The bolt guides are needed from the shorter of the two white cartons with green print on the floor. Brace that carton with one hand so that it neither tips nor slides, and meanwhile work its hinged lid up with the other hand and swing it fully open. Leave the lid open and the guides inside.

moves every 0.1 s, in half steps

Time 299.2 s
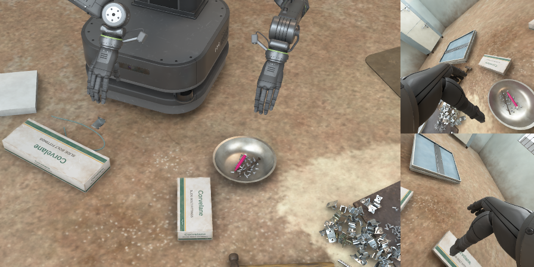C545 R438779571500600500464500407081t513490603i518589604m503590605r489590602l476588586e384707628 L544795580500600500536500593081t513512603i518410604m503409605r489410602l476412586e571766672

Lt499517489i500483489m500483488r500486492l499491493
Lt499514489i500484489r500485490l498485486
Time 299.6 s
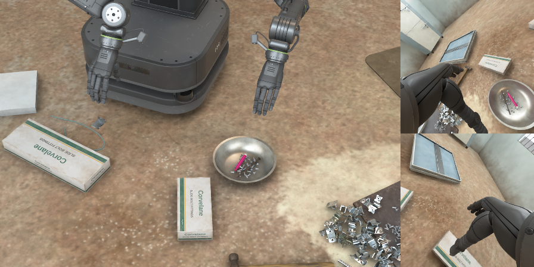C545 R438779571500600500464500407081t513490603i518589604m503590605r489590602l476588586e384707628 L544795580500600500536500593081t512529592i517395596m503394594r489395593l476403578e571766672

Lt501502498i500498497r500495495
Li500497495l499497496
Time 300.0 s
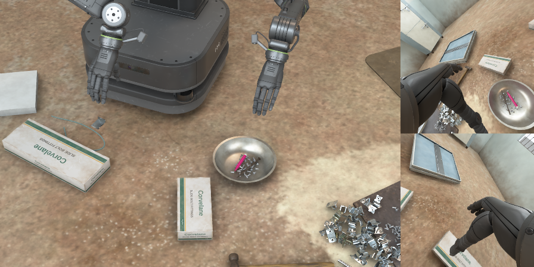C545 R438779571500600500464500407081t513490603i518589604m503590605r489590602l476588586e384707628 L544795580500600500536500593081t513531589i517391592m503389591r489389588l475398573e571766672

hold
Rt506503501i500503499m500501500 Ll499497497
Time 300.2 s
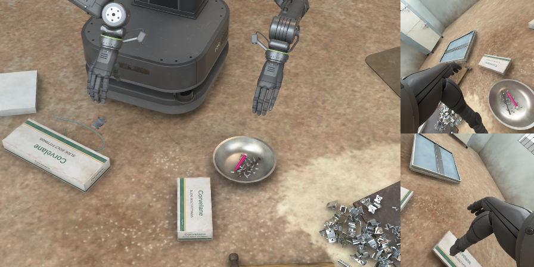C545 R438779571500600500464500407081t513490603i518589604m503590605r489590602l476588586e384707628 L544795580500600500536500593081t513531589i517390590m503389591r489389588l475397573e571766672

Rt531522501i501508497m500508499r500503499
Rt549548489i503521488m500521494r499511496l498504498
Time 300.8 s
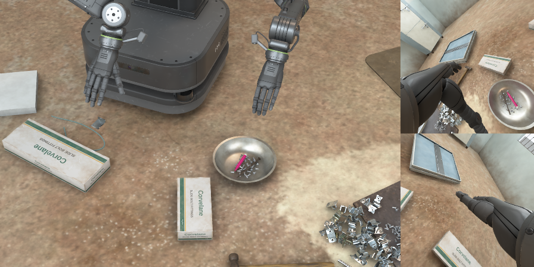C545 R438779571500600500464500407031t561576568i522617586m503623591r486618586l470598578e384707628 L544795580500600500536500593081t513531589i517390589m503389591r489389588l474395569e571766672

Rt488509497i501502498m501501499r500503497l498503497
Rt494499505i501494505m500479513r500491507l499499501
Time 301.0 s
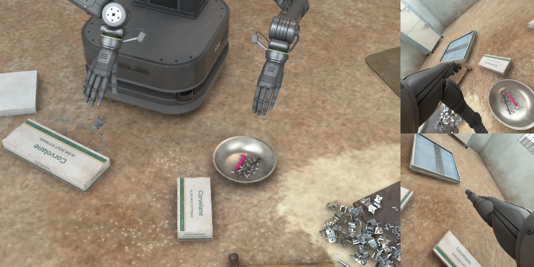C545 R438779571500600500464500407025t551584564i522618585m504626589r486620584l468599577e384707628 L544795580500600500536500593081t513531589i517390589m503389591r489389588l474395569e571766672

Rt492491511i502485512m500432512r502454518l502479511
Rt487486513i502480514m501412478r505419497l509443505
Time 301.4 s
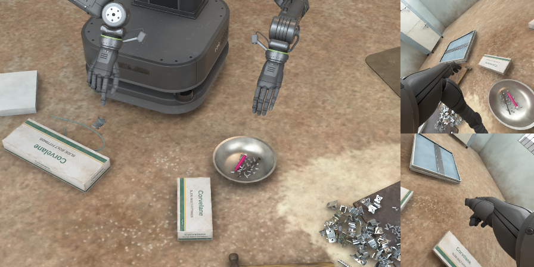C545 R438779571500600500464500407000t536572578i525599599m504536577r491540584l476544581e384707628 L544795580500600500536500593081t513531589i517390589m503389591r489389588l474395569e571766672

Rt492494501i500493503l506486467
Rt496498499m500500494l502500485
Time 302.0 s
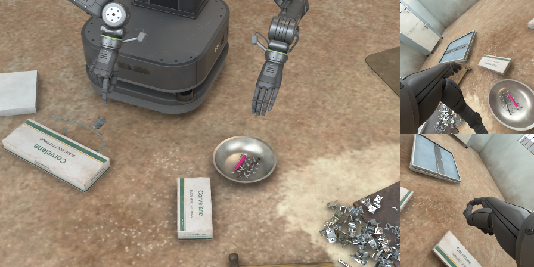C545 R438779571500600500464500407000t528566580i525593602m505534554r492532549l482532546e384707628 L544796580500600500537500593081t513531589i517390589m503389591r489389588l474395569e571767671

Rt499500500 L455542473493530495500
L441556465491540493500
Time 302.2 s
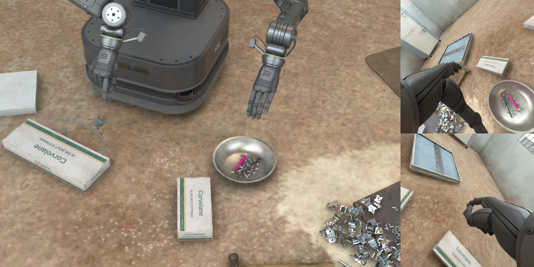C545 R438779571500600500464500407000t528565580i525593602m505534554r492532549l482532546e384707628 L542798579501600499541500591081t513531589i517390589m503389591r489389588l474395569e571767669

L432564461488546492500
L428568457486548492500
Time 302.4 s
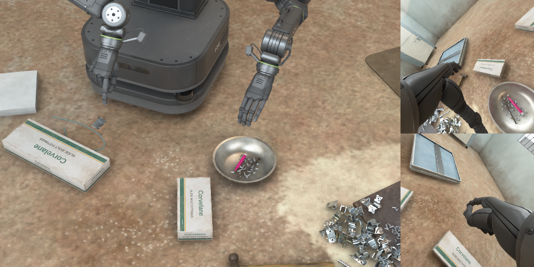C545 R438779571500600500464500407000t527566580i525593602m505534554r492532549l482532546e384707628 L536804575503600496554502584081t513531589i517390589m503389591r489389588l474395569e571767665

L426570456486550492500
L426572456486552492500
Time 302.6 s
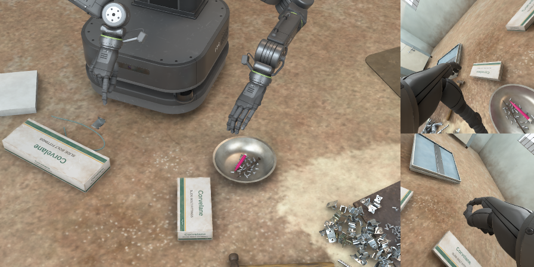C545 R438779571500600500464500407000t527566580i525593602m505534554r492532549l482532546e384707628 L532808572504600493562503579081t513531589i517390589m503389591r489389588l474395569e571767660

L426572456486552492500
L426574456486552492500
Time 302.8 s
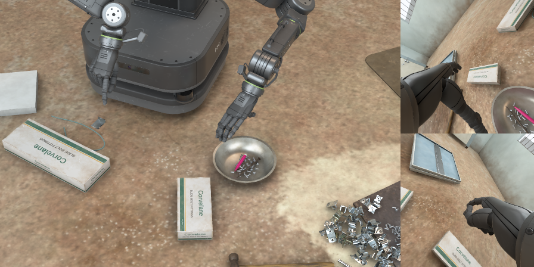C545 R438779571500600500464500407000t527566580i525593602m505534554r492532549l482532546e384707628 L526814569505599489572504569081t513531589i517390589m503389591r489389588l474395569e571767654

L426572456486552492500
L428572455486550492500
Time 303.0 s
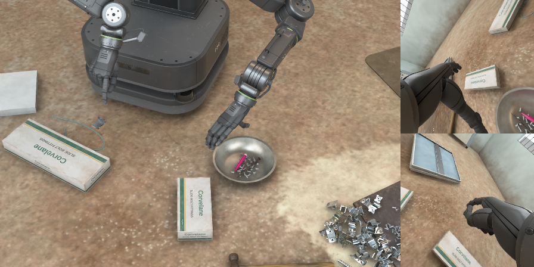C545 R438779571500600500464500407000t527566580i525593602m505534554r492532549l482532546e384707628 L518821564506599484583504555081t513531589i517390589m503389591r489389588l474395569e570768647

L428572455486550492500
L425572454486552492500
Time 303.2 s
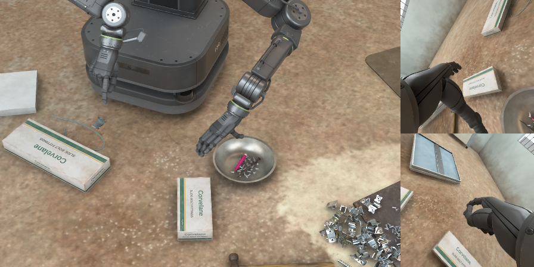C545 R438779571500600500464500407000t527566580i525593602m505534554r492532549l482532546e384707628 L513827561505598481590504544081t513531589i517390589m503389591r489389588l474395569e566770641

L425572454486552492500
L425572454486550492500
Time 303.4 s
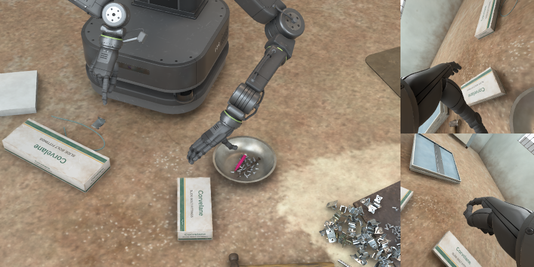C545 R438779571500600500464500407000t527566580i525593602m505534554r492532549l482532546e384707628 L507833557505597477595503530081t513531589i517390589m503389591r489389588l474395569e561775636

L428574455487548494500
L438574458489542494500
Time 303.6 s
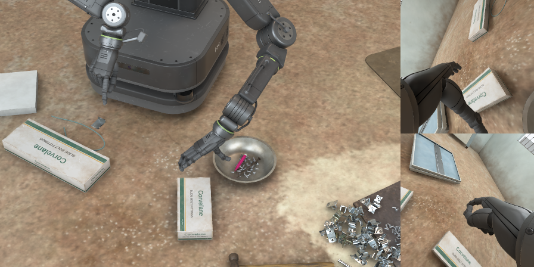C545 R438779571500600500464500407000t527566580i525593602m505534554r492532549l482532546e384707628 L502839553503596473598502518081t513531589i517390589m503389591r489389588l474395569e554779631

L453574461491532495500
L468566469493520497500
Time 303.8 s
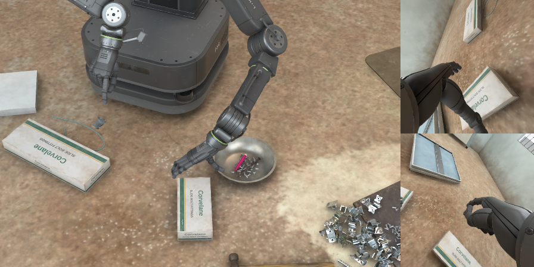C545 R438779571500600500464500407000t527566580i525593602m505534554r492532549l482532546e384707628 L497845550502596471600501507081t513531589i517390589m503389591r489389588l474395569e548782627

L482554479
L492536487
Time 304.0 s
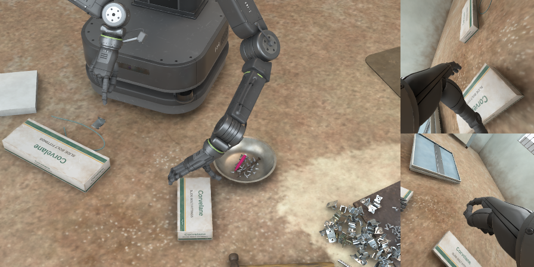C545 R438779571500600500464500407000t527566580i525593602m505534554r492532549l482532546e384707628 L496850547501595469600500503081t513531589i517390589m503389591r489389588l474395569e543784625

L497520494
hold
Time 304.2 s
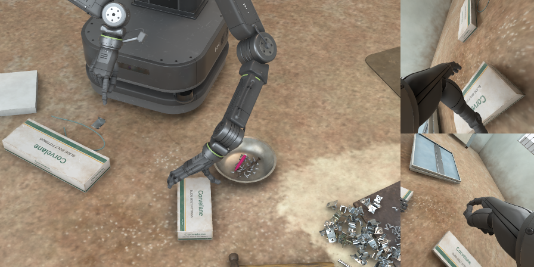C545 R438779571500600500464500407000t527566580i525593602m505534554r492532549l482532546e384707628 L495852547501595469600500503081t513531589i517390589m503389591r489389588l474395569e541785624

hold
hold
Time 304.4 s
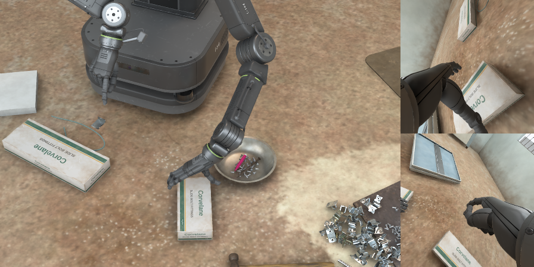C545 R438779571500600500464500407000t527566580i525593602m505534554r492532549l482532546e384707628 L495853547501595469600500503081t513531589i517390589m503389591r489389588l474395569e541785624

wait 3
L500496500
hold
hold
L500496500
hold
hold
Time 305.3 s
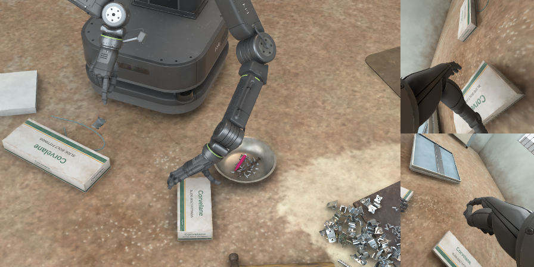C545 R438779571500600500464500407000t527566580i525593602m505534554r492532549l482532546e384707628 L495852547501595469600500503081t513531589i517390589m503389591r489389588l474395569e541785624

hold
L500506498
L501518496t500499501r500502501l500501502
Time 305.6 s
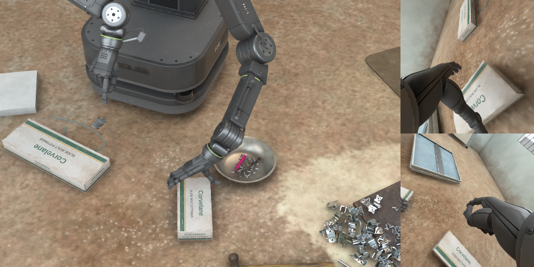C545 R438779571500600500464500407000t527566580i525593602m505534554r492532549l482532546e384707628 L495853546501595469600500503081t513531589i517390589m503389591r489389588l474395569e541785624

L501530492t500497502i500502501m500501500
L502540489t500498502i500502502m500502502r500502502
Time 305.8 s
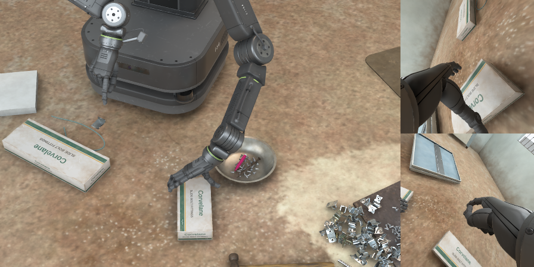C545 R438779571500600500464500407000t527566580i525593602m505534554r492532549l482532546e384707628 L495856546501595469600500503081t513530590i517391590m503390591r489391589l474396571e539786623

L502542488t500499501i500501501m500501501r500502502l501501502
L500538488t500497503i500502502m500501501
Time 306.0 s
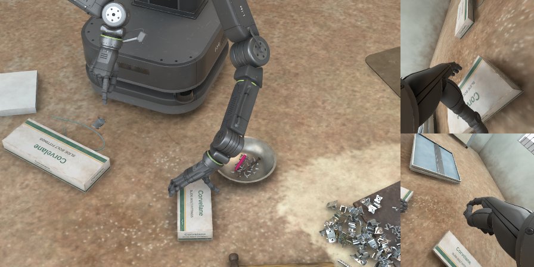C545 R438779571500600500464500407000t527566580i525593602m505534554r492532549l482532546e384707628 L496859545500595469600500503081t513529591i517391591m503391592r489392590l475397572e536787622

L500530490t500499500m500502501
L501522492t500499500i500501501m500501501
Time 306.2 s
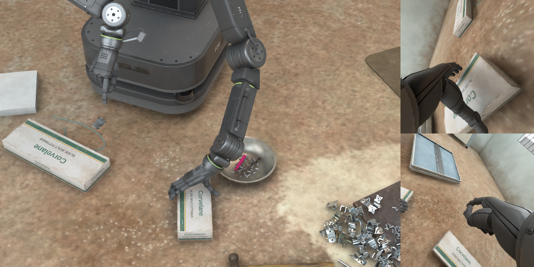C545 R438779571500600500464500407000t527566580i525593602m505534554r492532549l482532546e384707628 L495861544500595469600500503081t513528592i517393592m503391592r489392590l475397572e533787620

L499514496t500497502i500502501m500502501
Lt500501500i500501500m501500500
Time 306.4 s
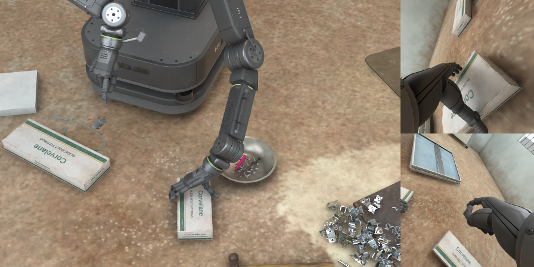C545 R438779571500600500464500407000t527566580i525593602m505534554r492532549l482532546e384707628 L495863544500595469600500503081t513527593i517394592m503392593r489392590l475397572e532787620

Lt500497502i500502502m500501501
Lt500502498m500502502r500502502l500502502
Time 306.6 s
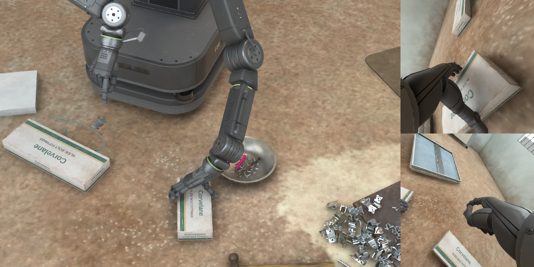C545 R438779571500600500464500407000t527566580i525593602m505534554r492532549l482532546e384707628 L495863543501595469600500503081t513527593i517394593m504392593r489392590l475397572e532788620

Li500506505m500508506r500508506l501506506
Li500512508m500512509r500512508l501509509
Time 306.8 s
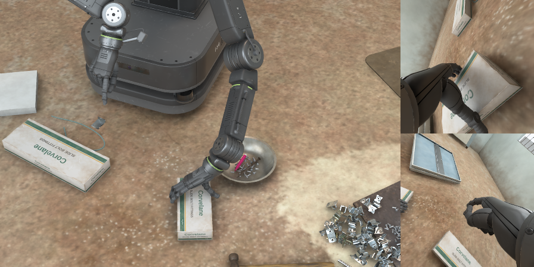C545 R438779571500600500464500407000t527566580i525593602m505534554r492532549l482532546e384707628 L495863543501595469600500503081t513529591i517398596m504397597r489397594l476401576e531788620

Li500509507m500509507r500509506l501506505
Lt500497502i500499498m500497497r500501501l501502502
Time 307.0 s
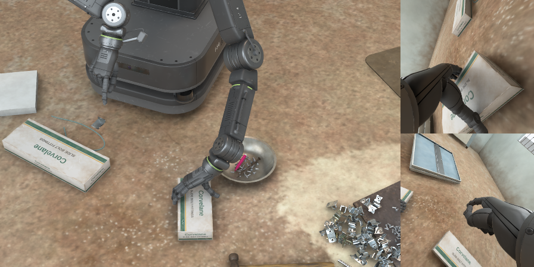C545 R438779571500600500464500407000t527566580i525593602m505534554r492532549l482532546e384707628 L495863543500595469600500503081t513529591i517401599m504403602r489403598l476405581e531788619

Lt500495504i500499498m500494495
hold
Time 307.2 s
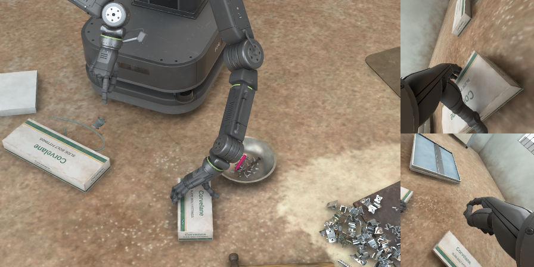C545 R438779571500600500464500407000t527566580i525593602m505534554r492532549l482532546e384707628 L495863544501595469600500503081t513527593i517400597m504398597r489401597l477405580e532788620

Lt500492506i500504502m500502501r500503502l500502502
Lt500492505m500504502
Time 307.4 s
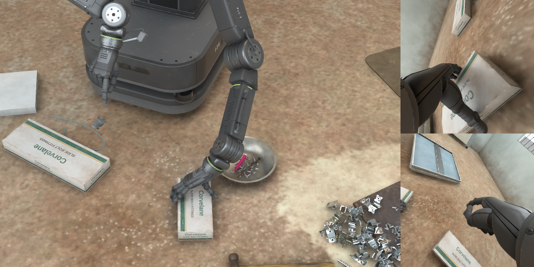C545 R438779571500600500464500407000t527566580i525593602m505534554r492532549l482532546e384707628 L495863544501595469600500503081t513524595i517402598m504399598r489402598l477406581e532788620

Lt500492505i500504502m500504502
Lt500497502i500501501m500501501
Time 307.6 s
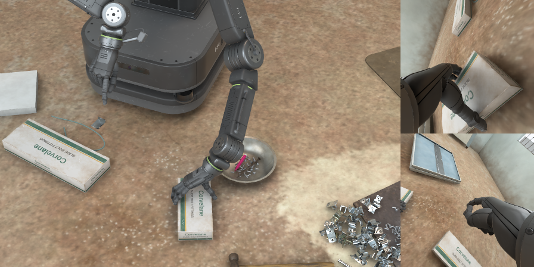C545 R438779571500600500464500407000t527566580i525593602m505534554r492532549l482532546e384707628 L495863544501595469600500503081t513521598i517403599m504401599r489404599l477407582e532788620

Lt500498501i500503502m500501501r500502501l500501501
L500498500i500504502m500502501r500502501l500502501
Lt500497501i500506503m500503502r500503502l500503502
